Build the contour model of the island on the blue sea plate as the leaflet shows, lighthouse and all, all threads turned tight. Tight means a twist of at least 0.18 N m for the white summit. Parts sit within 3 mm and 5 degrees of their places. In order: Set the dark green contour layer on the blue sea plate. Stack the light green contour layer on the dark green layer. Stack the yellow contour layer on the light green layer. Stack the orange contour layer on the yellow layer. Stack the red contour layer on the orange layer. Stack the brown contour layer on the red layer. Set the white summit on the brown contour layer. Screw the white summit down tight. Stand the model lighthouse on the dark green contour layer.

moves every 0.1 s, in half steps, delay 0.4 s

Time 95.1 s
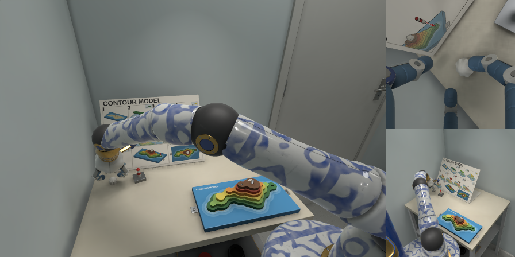C527 R422617395476584550528555421050t500467647i528517647m472516647e507542328

R500512500t500505500i493496500m504497500
Rt500505500i496497500m505497500
Rt500505500i496497500m505497500
Rt500505500i496498500m505497500
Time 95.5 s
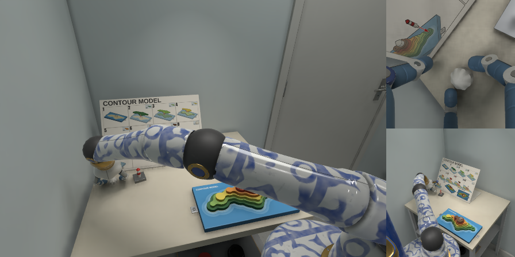C527 R422623396481582554528557423049t500467647i528516647m472516647e505551327

Rt500502499i497499499m503498499
Rt500506498i492495497m508496497
Rt500510496i486492494m513493494
Rt500512495i484491492m516491492
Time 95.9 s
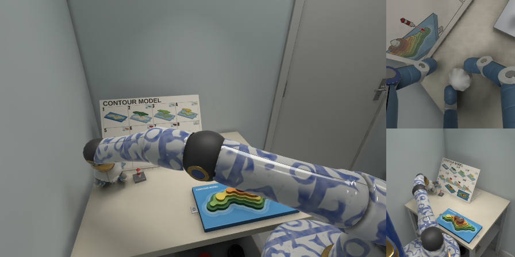C527 R422624396481582554528558423036t500474647i523513647m478513647e505551327

Rt500508497m515493493
Rt500493504i500504502m500504502
Rt500490505i501505503m499505502
Rt500491504i501506503m499506502
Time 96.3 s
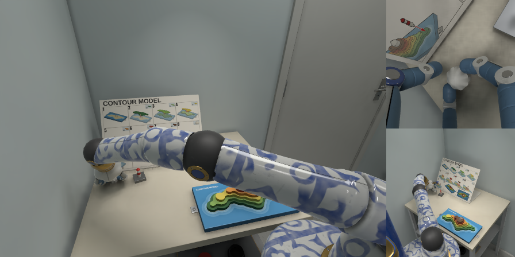C527 R422624396481582554528558423023t500484643i520507645m480507645e505551327

Rt500497501i498505501m501504501
Rm502503500
hold
R502492498i498501499m503501499
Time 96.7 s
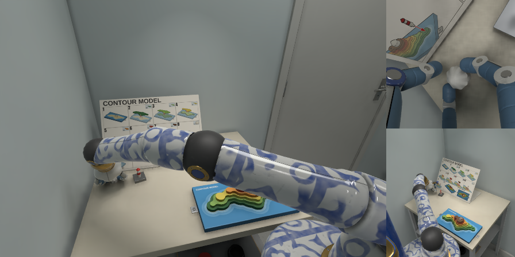C527 R422624396481582554528558423032t500477647i522511647m478511647e505551327

R506480496i497500499m503500499
R519474485i497500498
R538480468i497499498m503499499
R557486449500500498500m503498499
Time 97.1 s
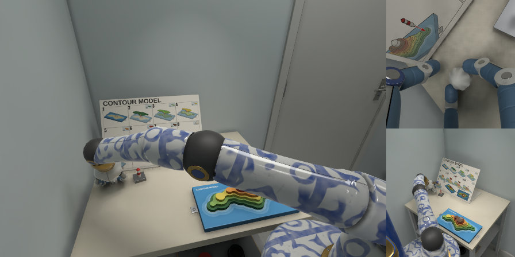C527 R422624396481582554528557423034t500477647i521514648m479514648e505550327

R574488436i497498499
R578490437i496498499m504498498
R569494446i496498499m504498498e524438439
R546506463i496498499m504498498
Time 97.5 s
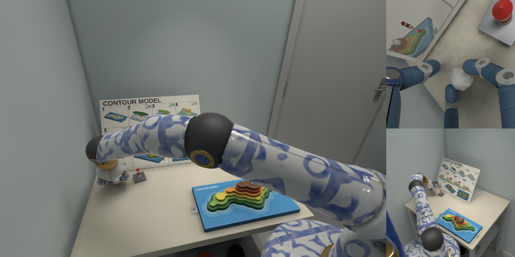C527 R430620389481582554529558424033t500477647i521514647m479514647e507535320

R523522479
R510528493m504498499
R504526496i495499499
R500516498t500494500i501502499m499502499
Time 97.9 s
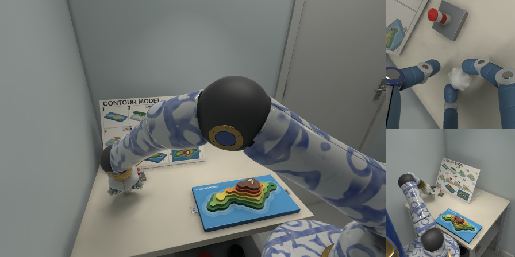C527 R443619378481582554529558424032t500477647i521512647m479512647e512521308

R500508500t500490500i506505499m494505499
Ri507506499m493506499
Ri506504500m493505500
Rm496502501
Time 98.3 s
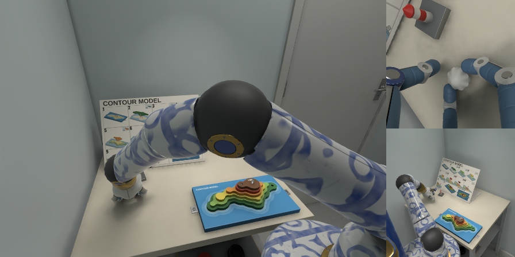C527 R444624377481582554529558423033t500476647i521512647m479511647e510523306

Ri503501501
hold
hold
R500502500488500495500t500502499i499500500m501500500
